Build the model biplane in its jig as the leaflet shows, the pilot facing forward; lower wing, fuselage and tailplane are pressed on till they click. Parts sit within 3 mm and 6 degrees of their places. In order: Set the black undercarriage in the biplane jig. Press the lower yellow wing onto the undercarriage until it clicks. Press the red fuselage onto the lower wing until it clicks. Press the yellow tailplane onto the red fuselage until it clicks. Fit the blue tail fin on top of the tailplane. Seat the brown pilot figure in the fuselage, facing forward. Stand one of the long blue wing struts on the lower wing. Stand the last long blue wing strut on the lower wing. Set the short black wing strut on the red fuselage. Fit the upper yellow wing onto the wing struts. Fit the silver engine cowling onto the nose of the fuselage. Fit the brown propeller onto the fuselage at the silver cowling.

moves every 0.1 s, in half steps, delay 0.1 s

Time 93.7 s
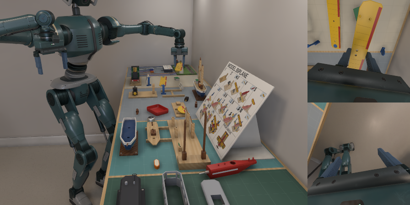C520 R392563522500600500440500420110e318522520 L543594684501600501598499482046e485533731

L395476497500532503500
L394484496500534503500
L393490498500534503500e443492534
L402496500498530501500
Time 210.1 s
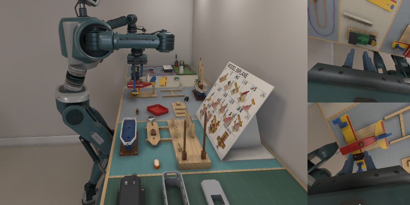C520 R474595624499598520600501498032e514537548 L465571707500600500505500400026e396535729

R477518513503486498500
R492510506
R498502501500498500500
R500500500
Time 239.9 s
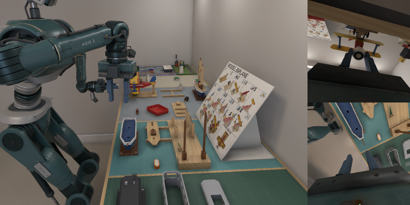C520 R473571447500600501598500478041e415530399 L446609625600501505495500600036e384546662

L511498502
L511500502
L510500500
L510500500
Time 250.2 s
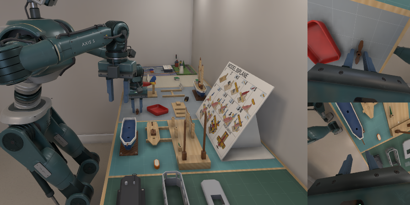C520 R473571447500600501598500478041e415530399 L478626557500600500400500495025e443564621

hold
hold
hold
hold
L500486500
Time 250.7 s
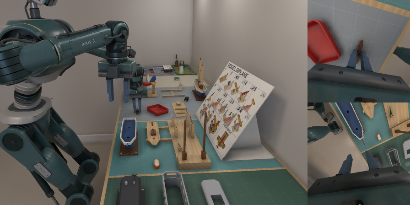C520 R473571447500600501598500478041e415530399 L478626557500600500400500495014e443564621

L500470503499500498500
L503454520500500490500
L512444542501500479500
L530442560502500463500
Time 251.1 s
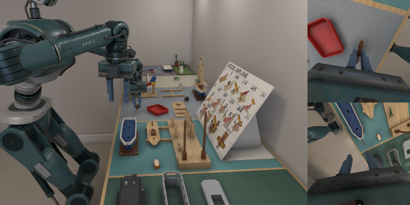C520 R473571446500600501598500478041e415530399 L479617561508600500400508495014e441560627

L551444574501500449500
L561444580502500440500
L559442581503500438500
L549438584503500435500
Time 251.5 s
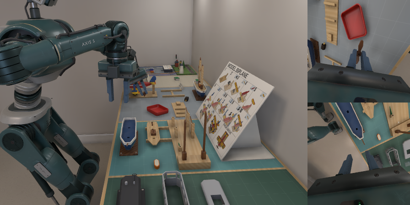C520 R473571447500600501598500478041e415530399 L491605578549587502413549495014e430554642

L535436586503500435500
L517434585503500435500
L497434585503498438500
L473440583502498440500
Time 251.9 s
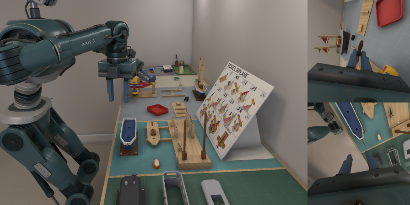C520 R473571447500600501598500478041e415530399 L495592594581559504441581497014e415551653

L453450581503500445500
L435466572504500452500
L421482565503500460500
L414498555503500468500
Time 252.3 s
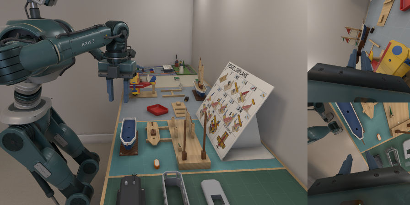C520 R473571447500600501598500478041e415530399 L483583611597525505475597498014e390544662

L411510548502500473500
L410520541500500477500
L412530537499500483500
L413542531500500487500
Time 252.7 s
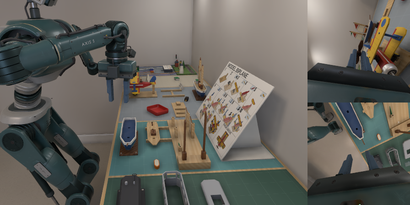C520 R473571446500600501598500478041e415530399 L463586621600507505493600499014e376533663

L415550527500500490500
L423560518500500493500
L438566512501500494500
L468562504
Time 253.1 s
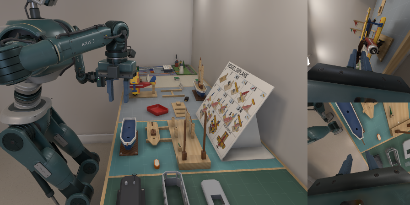C520 R473571447500600501598500478041e415530399 L446597626600501504499600499014e375534663

L496554495
L514536492
L521518494
L515506496
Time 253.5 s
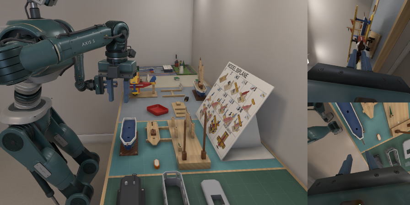C520 R473571447500600501598500478041e415530399 L446607625600500505500600500014e380546662

hold
hold
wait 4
L507504500
L514506502
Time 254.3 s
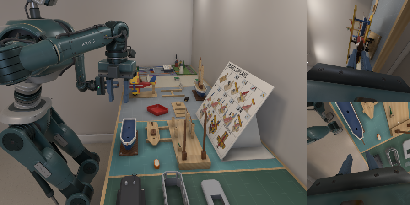C520 R473571447500600501598500478041e415530399 L446608625600500505500600500014e380546662

L514508502e513504500
L511506502498500501500
L507502500
L503502500
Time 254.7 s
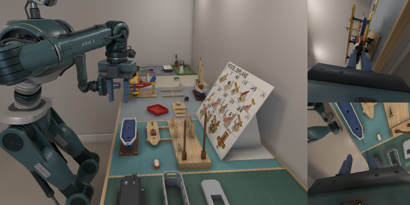C520 R473571447500600501598500478041e415530399 L449609625600500505500600499014e382547662

hold
L500500500
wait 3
L503500500501500502500
L507500500
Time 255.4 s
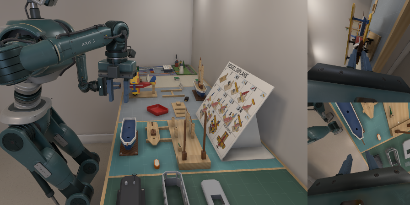C520 R473571447500600501598500478041e415530399 L449609625600501505499600499014e382547662

L510498500
L508500501
L508500501
L507500500
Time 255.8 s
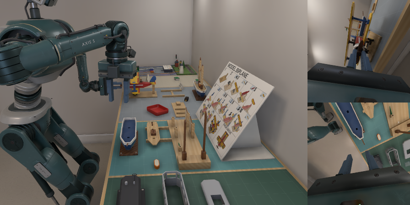C520 R473571447500600501598500478041e415530399 L451609625600501505499600499014e382547662

L507500500
L500500500
hold
hold
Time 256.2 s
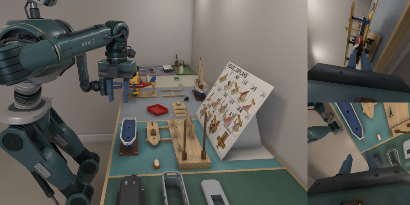C520 R473571447500600501598500478041e415530399 L452609625600501505499600499014e382547662

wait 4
L497500500
hold
L494500499
L494500499
L500500500
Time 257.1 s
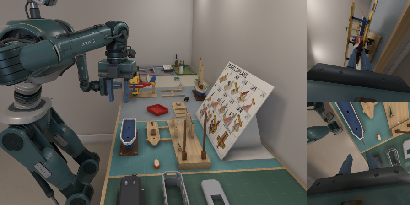C520 R473571447500600501598500478041e415530399 L451609625600501505499600499014e382547662

hold
hold
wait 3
L506500501
L513500500
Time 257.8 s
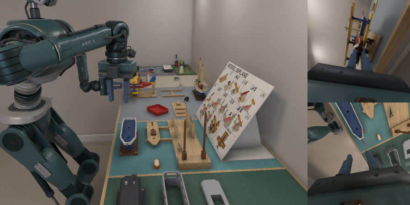C520 R473571447500600501598500478041e415530399 L451609625600501505499600499014e382547662

L516500501
L521500501
L521500501
L521500501
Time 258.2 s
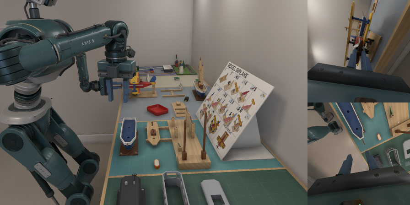C520 R473571447500600501598500479041e415530399 L452609625600501505499600499014e382547662

hold
hold
hold
L521500501
L527500502
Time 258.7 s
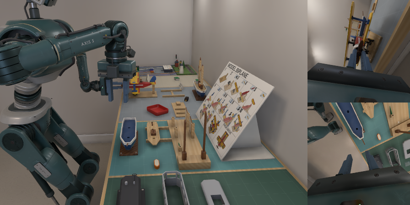C520 R473571446500600501598500478041e415530399 L452609625600501505499600499014e382547662

L530500503
L531500501
L530500503
L530500503
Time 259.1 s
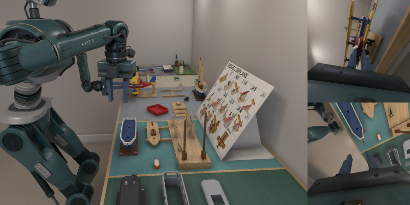C520 R473571446500600501598500478041e415530399 L455609625600501505499600499014e383548662

L530500503
L532500503
L537500502
L540500503
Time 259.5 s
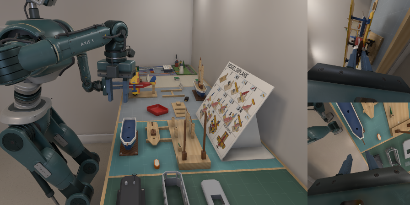C520 R473571446500600501598500478041e415530399 L455609625600501505499600499014e383548662

L542500503
L506502501
hold
hold
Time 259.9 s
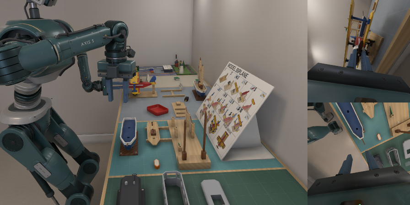C520 R474571446500600501598500478041e415530399 L455609625600501505499600500014e383548662

hold
hold
hold
L500500500
hold
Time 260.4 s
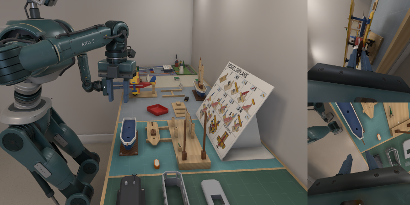C520 R473571446500600501598500478041e415530399 L455609625600501505499600499014e383548662

hold
hold
L500500500500500500513
hold
hold
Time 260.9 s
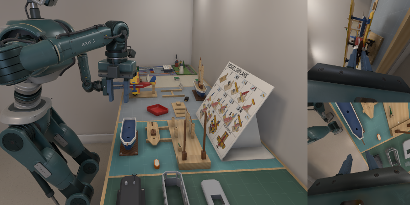C520 R473571447500600501598500478041e415530399 L455609625600501505499600499016e383548662

hold
hold
hold
L490500500
L476498501500500500533
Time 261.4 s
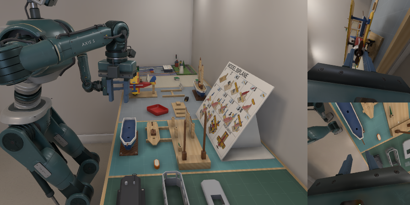C520 R473571447500600501598500478041e415530399 L455609625600501505499600499027e383548662

L453490511
L437480523
L436466541
L444458555
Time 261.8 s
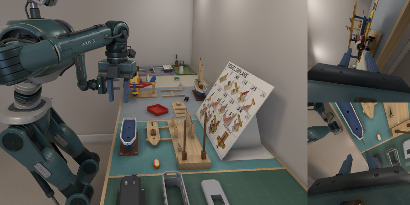C520 R473571447500600501598500478041e415530399 L446607628600501505499600500046e379543663

L454458552
L464466542
L476478528
L486486518
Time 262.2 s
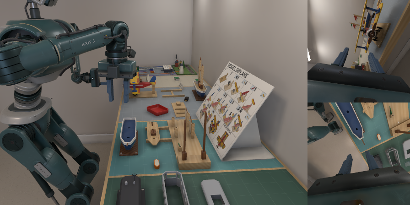C520 R473571447500600501598500478041e415530399 L435598638600502505499600500060e372529663

hold
hold
L500500500
hold
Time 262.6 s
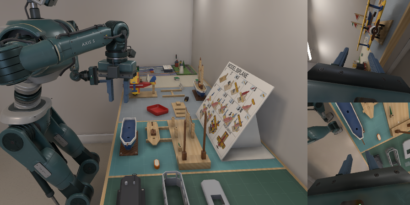C520 R473571447500600501598500478041e415530399 L434596641600501505499600500060e371526663

hold
hold
hold
hold
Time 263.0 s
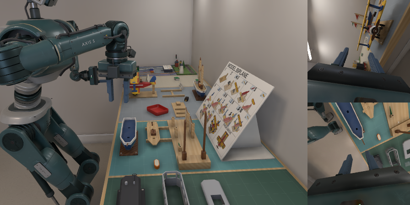C520 R473571447500600501598500478041e415530399 L434596641600501505499600500060e371526663

hold
hold
hold
hold
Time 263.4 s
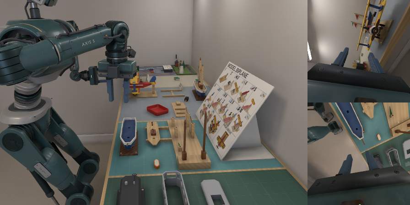C520 R473571447500600501598500478041e415530399 L434596641600501505499600500060e371526663

done
